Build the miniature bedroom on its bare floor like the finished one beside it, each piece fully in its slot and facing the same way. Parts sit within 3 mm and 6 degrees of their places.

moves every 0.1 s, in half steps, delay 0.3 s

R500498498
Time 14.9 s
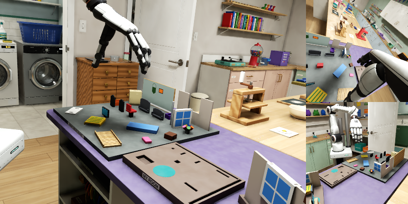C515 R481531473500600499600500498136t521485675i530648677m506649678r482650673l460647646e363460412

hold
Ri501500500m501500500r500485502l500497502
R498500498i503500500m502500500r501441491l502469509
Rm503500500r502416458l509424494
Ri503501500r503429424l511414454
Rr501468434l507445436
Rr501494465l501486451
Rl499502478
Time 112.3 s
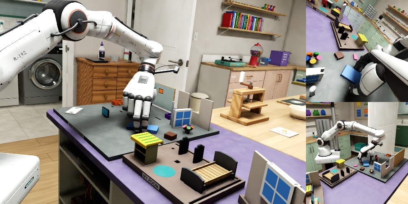C515 R505586485499600500482500402054t521528677i534604678m509603678r486557594l470556585e447500438

Rt500503500i500499500m500499500r500500499
Rt500508499i499498499m500497499r500500497l500500497
Rt501513498i499497499m500495498r500500496l501500496
Ri499495499r500500496l501501496
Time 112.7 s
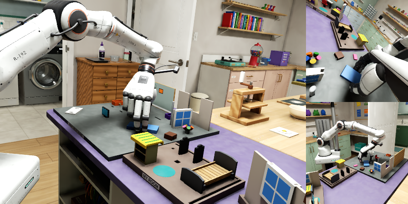C515 R505586485499600500482500402050t521528677i534599678m509600678r486557594l470556585e447500437

R498496498t501512498i500494499m500493498r500500496l501501496
R498482498r500500496l501501496
R498468498r500501496
R498464498i499494499r500501496l500501497
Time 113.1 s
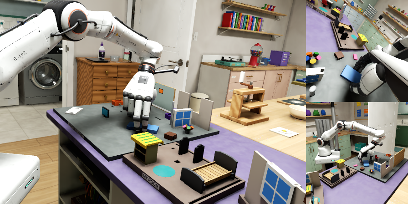C515 R505586485499600500482500402048t521531677i533600678m509600678r486557590l470556581e447500437

R498470498r500501496l500501497
R498478498
R498486498r499501496l500501497
hold
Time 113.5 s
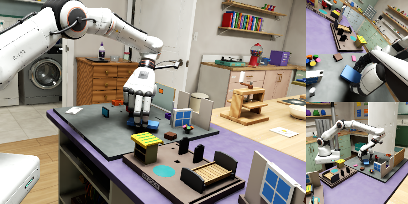C515 R505580485500600500482500402047t521531677i534600678m509599678r486558585l470557576e446499437

hold
Rr500502499l500501499
hold
R500494498
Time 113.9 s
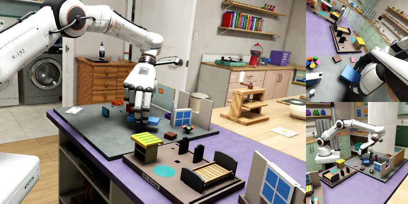C515 R505578485499600500482500402047t521531677i534600678m509599678r486558580l469559573e446498436

R503478492m499494499r499502499
R508462481500496500500
R521462452500486500500
R538470422500478500500
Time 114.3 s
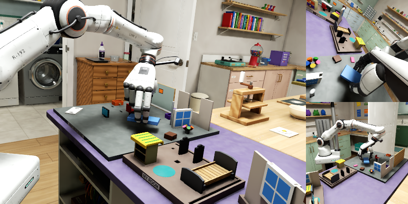C515 R506576485500600500482500402047t521531677i534600678m509599678r486560580l469560572e446498436

R546478406500474500500
R548482403500472500500
R548484406498474498500
R548484403498474498500
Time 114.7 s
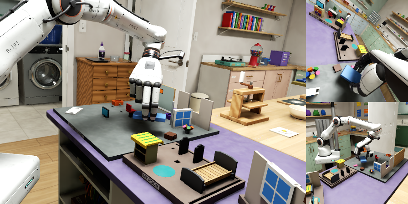C515 R513570470499600500497500400047t521531677i534600678m509599678r485561579l469560572e444487426

R548484403498472498500
R548484404498472498500
R550484403498472498500
R550484403498474498500
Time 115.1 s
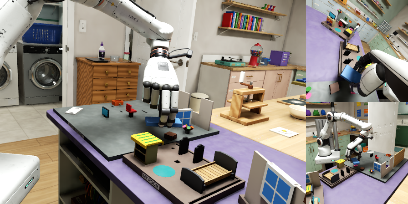C515 R524567450499600500518500402047t521531677i534600678m509599678r485561579l469560572e441476413

R548484404498474498500
R548484403498472498500
R548484403498472498500
R548484403498474498500
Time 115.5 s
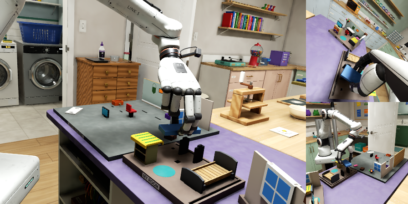C515 R535565429499600500538500408047t521531677i534600678m509599678r485561579l469560572e437470401

R545490412500476498500
R540498422500478496500
R526512446498486496500
R511520473498494498500
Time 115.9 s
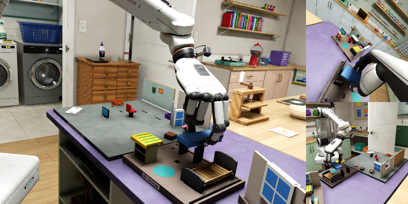C515 R546562409499600500556501417047t521531677i534600678m509599678r485561579l469560572e434466392

R503518492
R500510498
hold
R498500500500500498500
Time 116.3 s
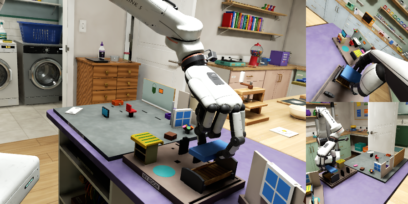C515 R549566402499600500562500421047t521531677i534600678m509599678r485561579l469560572e435466389

hold
hold
hold
hold
